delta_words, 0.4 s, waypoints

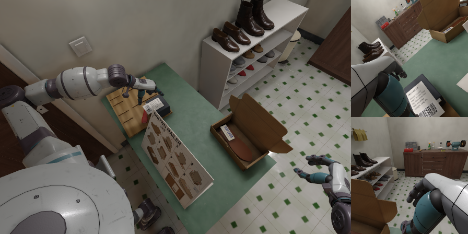R 468 706 166, -25 82 52, 84 -8 53, 50, tips 21 23 153, 30 93 154, 6 93 154. L -202 776 591, 0 100 1, -91 0 -41, 85, tips 22 13 152, 22 -130 153, 8 -54 93. Base. Camera 1735, -6 86 51, 100 7 0

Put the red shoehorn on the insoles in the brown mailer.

R right 0 close 1t500500500i500499500m500500499 L left 21 down 3 near 22 tipaway 2 cw 5 close 11t500493501i500510502m500500500 B500500500
